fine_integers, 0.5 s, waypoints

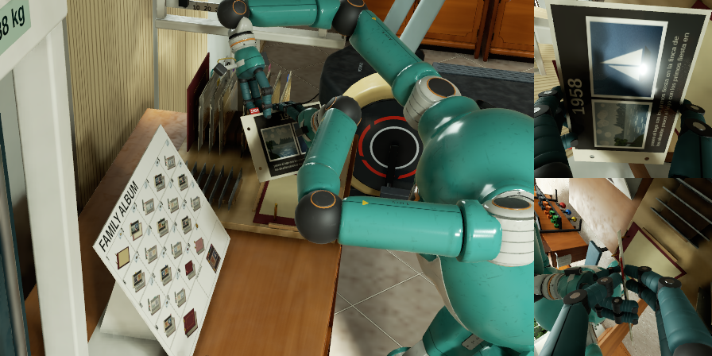R 444 -290 216, -27 59 -76, 29 -70 -65, 3, tips 0 -10 145, 12 10 146, -12 11 147. L 384 -271 154, 31 -69 -65, -25 61 -76, 126, tips 0 82 141, 12 -82 141, -12 -82 141. Base. Camera 691 1389 1104, -13 -84 -53, -99 12 5
44369,-29029,21568,-23970,-4801,2004,336,0,-1029,14521,1152,957,14632,-1151,1076,14684,38403,-27094,15381,-5368,26497,-12052,12610,0,8248,14062,1152,-8196,14129,-1151,-8232,14131,0,0,0

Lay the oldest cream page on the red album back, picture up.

44642,-29612,22219,-23976,-4853,2022,1544,0,-1701,14541,1152,1630,14654,-1152,1676,14696,38409,-27044,15466,-5457,26457,-12232,12610,0,6755,14663,1152,-6992,14621,-1151,-6958,14678,-74,-30,-5
